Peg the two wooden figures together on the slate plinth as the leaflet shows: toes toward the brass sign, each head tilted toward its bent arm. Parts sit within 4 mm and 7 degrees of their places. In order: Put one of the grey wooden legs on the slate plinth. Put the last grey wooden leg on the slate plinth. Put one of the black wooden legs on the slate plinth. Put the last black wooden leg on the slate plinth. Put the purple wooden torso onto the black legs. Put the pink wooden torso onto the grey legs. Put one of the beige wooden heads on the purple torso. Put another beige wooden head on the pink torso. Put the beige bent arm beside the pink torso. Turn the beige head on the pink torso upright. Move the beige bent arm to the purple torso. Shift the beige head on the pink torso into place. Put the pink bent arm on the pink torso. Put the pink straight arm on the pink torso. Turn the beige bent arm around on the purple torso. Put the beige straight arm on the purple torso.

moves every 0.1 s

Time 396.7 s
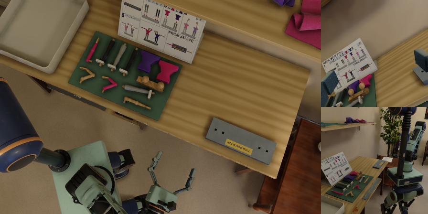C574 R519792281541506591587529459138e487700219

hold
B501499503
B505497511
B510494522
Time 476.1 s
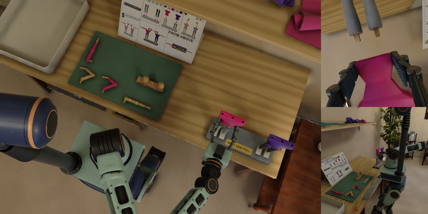C574 R572809319538528588408500539066e485752207

R500515500
R500513500
R500510500
R500508500
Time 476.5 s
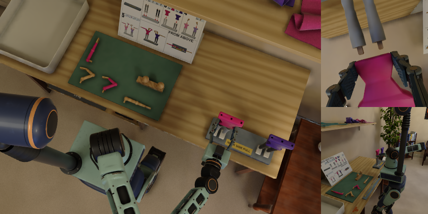C574 R572815319537529588408500539066e487756207

R500507500
R500505500
R500505500
R500505500
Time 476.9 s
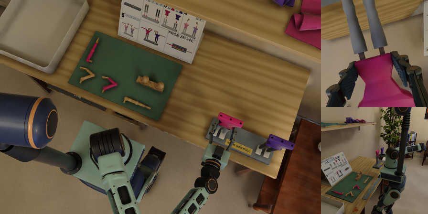C574 R572818319537529588408500539066e487757207

R500503500
hold
hold
R500505500
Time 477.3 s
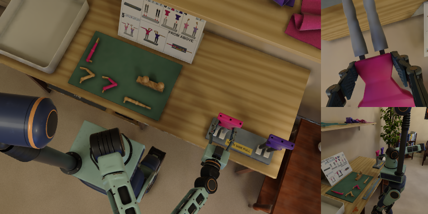C574 R572818319537529588408500539066e487758207

R500509500
hold
R500501500500500500516
hold
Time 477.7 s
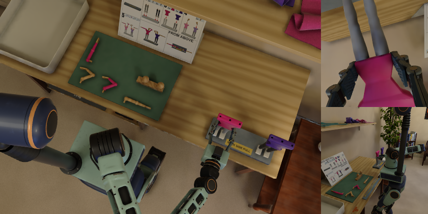C574 R572821319537529588408500539067e487760207

R500500500
hold
R499499498
R495496488
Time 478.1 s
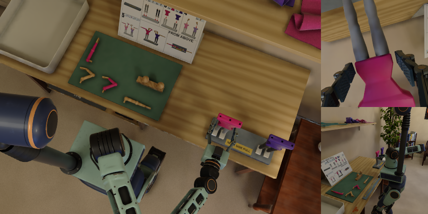C574 R572820319537529588408500539082e487760207

R489492478499499500500
R480487477497494499500
R472483483494487498500
R466481494491480497500
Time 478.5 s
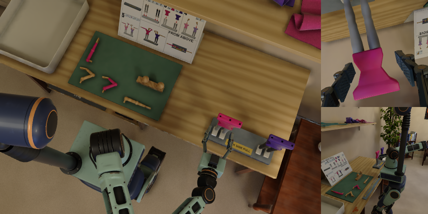C574 R564815310530533590405503531082e480747206

R461481503489475496500
R459483511488473496500
R459487516489472496495
R459493521490471495500
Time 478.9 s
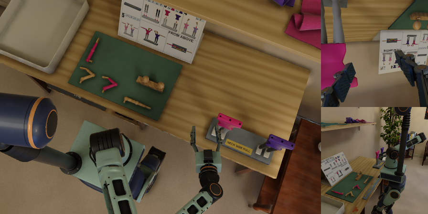C574 R546808313498548588401511492079e484728215

R459498526492471495492
R460504531494471496500
R461508535495470496495
R462513539496470495500
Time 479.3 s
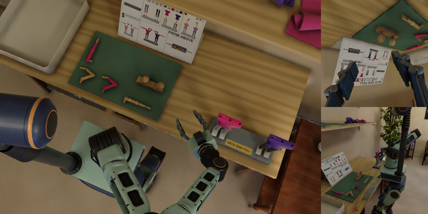C574 R529810326466558574415514449067e499722226

R464516541496471495495
R466517543496472496500
R469517544496472496494
R472517544497472496500
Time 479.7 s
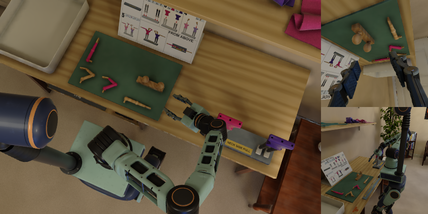C574 R515817345442564550446515417056e521724245

R474518547497471496496
R478518548496471496500
R481518548496472495500
R483518549496472495500
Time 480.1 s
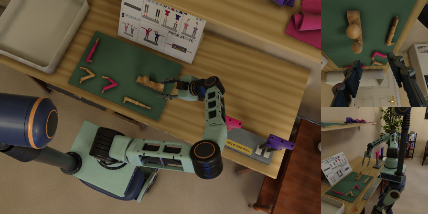C574 R505825366430570516488512401052e539731281

R484518548496472495500
R484519548496473495500
R484520543497476495500
R483520527498483497500
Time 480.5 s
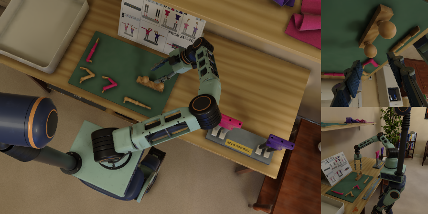C574 R499833386435574484529505404052e539742320

R485518510499492498500
R492510501
R497503500501500499500
hold
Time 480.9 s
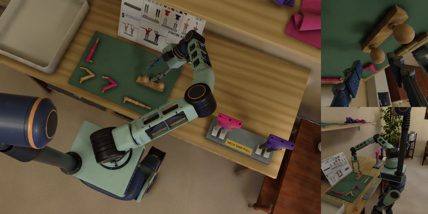C574 R495838389437575478536503407052e537745327

hold
R492509494500500499500
R483518489499500499500
R481520489499500499500
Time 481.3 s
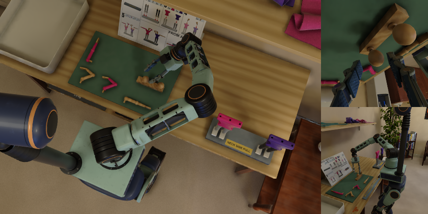C574 R491842387438575478536502407052e537746327

R484518492500500499460
R491511496500500500460
R497503499500500500460
R500500500500500500460
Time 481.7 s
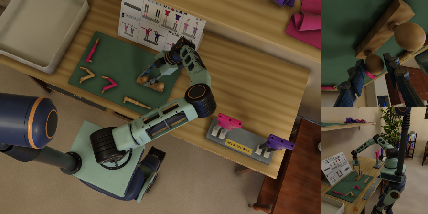C574 R487847385439576477537502407032e537747327

R500500500500500500468
hold
R501498500
R501487500
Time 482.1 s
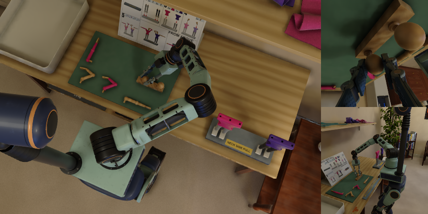C574 R487847385439576477537502407030e537747327

R503474499500502500500
R512465494500510499500
R523463488501518499500
R531463484501524498500
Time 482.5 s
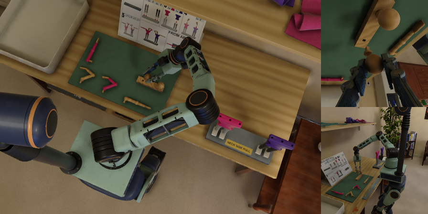C574 R492833382438577487522502403030e538735316

R535464483501528498500
R536465483501529498500
R536467482501529498500
R538469482501529498500
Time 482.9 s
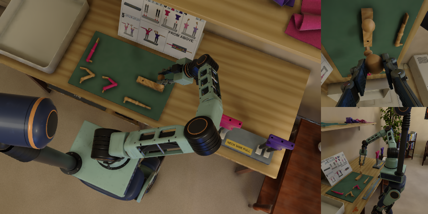C574 R508818374442580516479504402030e533718289

R539469482501529498500
R540471482500529498500
R543472481499529498500
R545474481499529499500
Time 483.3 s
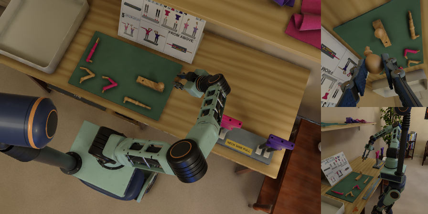C574 R525805365458582539438506422030e519704271

R547476481498529499500e471480480
R549477481497530500500
R550479481497530500500
R551481481497529500500
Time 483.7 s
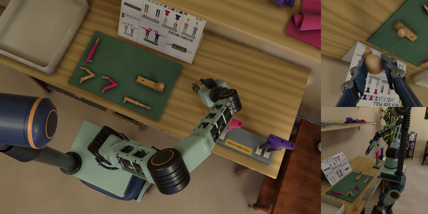C574 R546794357480584551410505456030e507696265

R552482481496529501500
R553484480496530501500
R552485479497530501500
R551486476498530500500
